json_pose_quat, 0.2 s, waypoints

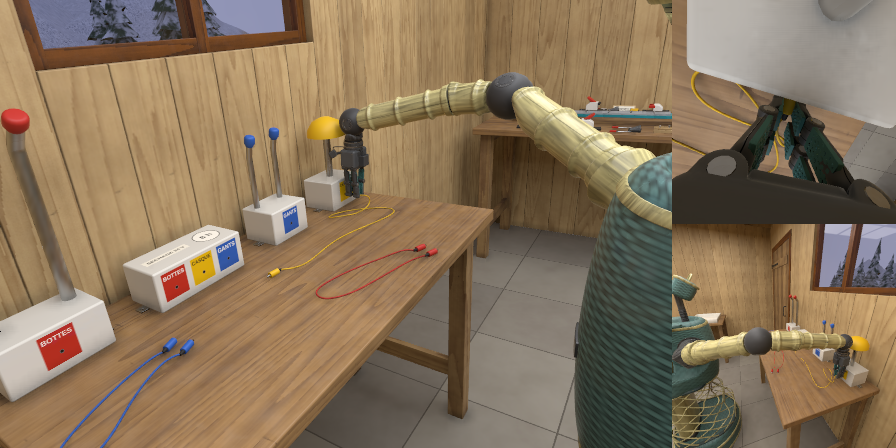R 882 -637 56, 5 0 -100, -12 -99 0, 13. Base. Camera 228 679 548, 45 -81 -38, -89 -46 -8
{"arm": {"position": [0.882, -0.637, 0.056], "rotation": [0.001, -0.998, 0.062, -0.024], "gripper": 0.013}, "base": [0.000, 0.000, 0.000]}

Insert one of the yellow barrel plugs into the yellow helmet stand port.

{"arm": {"position": [0.880, -0.638, 0.055], "rotation": [-0.001, -0.997, 0.065, -0.035], "gripper": 0.000}}
